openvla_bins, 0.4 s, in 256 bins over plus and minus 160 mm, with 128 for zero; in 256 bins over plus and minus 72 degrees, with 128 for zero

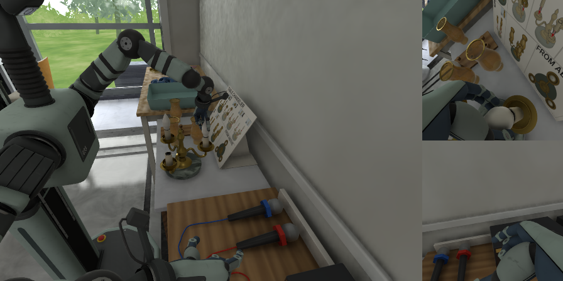R 11 192 363, 25 4 97, 95 17 -25, 47, tips 12 -1 104, 12 79 105, 5 37 62, -9 34 55. L -24 -54 891, 18 95 24, 45 14 -88, 39, tips 13 -13 104, 20 -65 105, 5 -64 105, -9 -34 55. Base. Camera 648, 1 -83 -55

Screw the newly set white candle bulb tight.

128 128 128 128 128 128 147 128 128 128 128 128 128 128 128 128 128 128 128 128 128 128 128 122 124 58 129 125 128 127 128 128 128 129 127 128 128 128 128 128 128
